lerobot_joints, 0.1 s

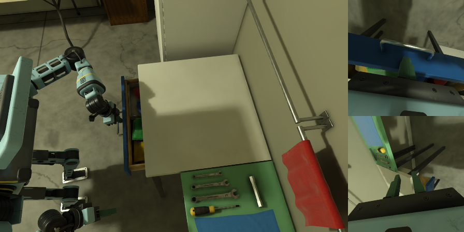R joints 133 81 -77 138 70 -73 -32, 494 -315 251, 71 10 -70, -70 0 -71, 30. L joints 116 42 -86 119 63 -87 75, 522 158 73, 34 -1 -94, 4 100 0, 0. Torso joints 253. Base. Camera 732 -425 1212, 6 44 -90, 99 -16 -1
{"right_j1.pos": 132.7, "right_j2.pos": 81.2, "right_j3.pos": -76.7, "right_j4.pos": 138.4, "right_j5.pos": 70.0, "right_j6.pos": -73.0, "right_j7.pos": -32.1, "right_grip.pos": 28, "left_j1.pos": 116.1, "left_j2.pos": 42.0, "left_j3.pos": -85.5, "left_j4.pos": 119.2, "left_j5.pos": 63.1, "left_j6.pos": -86.6, "left_j7.pos": 74.8, "left_grip.pos": 0, "t1.pos": 252.8, "forward.pos": 0.0, "left.pos": 0.0, "turn_left.pos": 0.0}

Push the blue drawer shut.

{"right_j1.pos": 132.6, "right_j2.pos": 81.2, "right_j3.pos": -76.7, "right_j4.pos": 138.3, "right_j5.pos": 69.9, "right_j6.pos": -73.0, "right_j7.pos": -32.1, "right_grip.pos": 28, "left_j1.pos": 116.1, "left_j2.pos": 41.9, "left_j3.pos": -85.5, "left_j4.pos": 119.0, "left_j5.pos": 62.5, "left_j6.pos": -86.3, "left_j7.pos": 74.8, "left_grip.pos": 0, "t1.pos": 252.8, "forward.pos": 0.0, "left.pos": 0.0, "turn_left.pos": 0.0}
